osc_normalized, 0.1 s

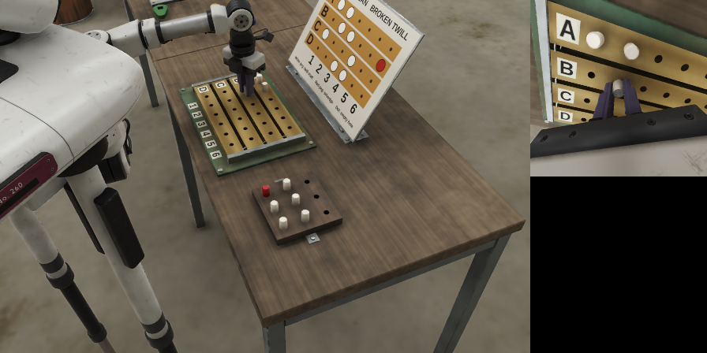R 757 -5 911, 0 0 -100, -15 -99 0, 16. Base. Camera -183 -671 1722, 58 39 -71, 51 -86 -5

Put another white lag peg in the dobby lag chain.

[0.000, 0.000, 0.000, 0.000, 0.000, 0.000, 0.44, 0.000, 0.000, 0.000]
